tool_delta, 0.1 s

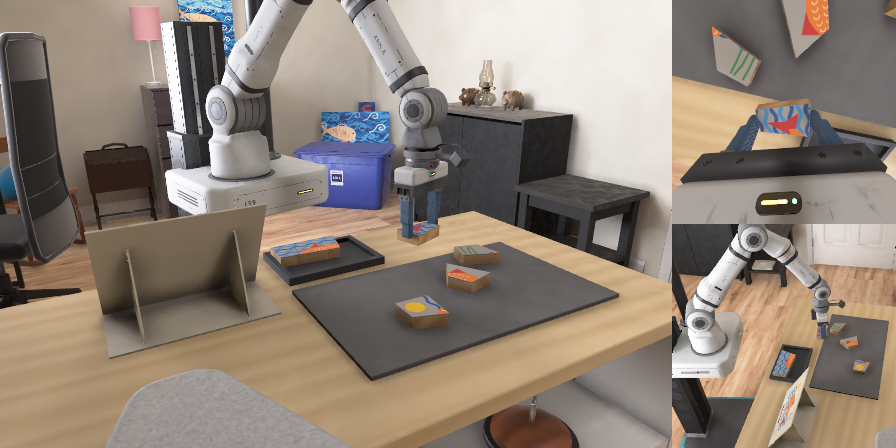R 156 321 908, 0 100 -1, -70 0 -71, 72. Base. Camera 1179, -1 33 95, 100 3 0

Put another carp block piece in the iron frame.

R459516499500500459496 B500500500
